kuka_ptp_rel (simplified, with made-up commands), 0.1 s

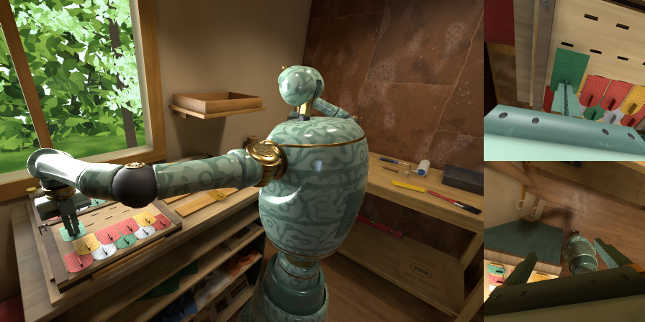R joints 153 91 -117 121 -136 149 -147, 337 -431 240, 0 1 -100, -86 -50 -1, 110. L joints 116 81 -112 65 -120 108 -50, 414 653 101, -5 0 -100, 0 -100 0, 3. Torso joints 288. Base. Camera -266 687 567, 62 -68 -40, -72 -69 6

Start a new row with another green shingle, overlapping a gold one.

R: PTP_REL {A1 0.01, A2 0.07, A3 0.02, A4 0.10, A5 -0.06, A6 0.06, A7 -0.01}
L: PTP_REL {A1 -0.80, A2 -0.24, A3 -0.03, A4 -0.88, A5 0.85, A6 -0.95, A7 -0.22}
L: GRIP(0.0)
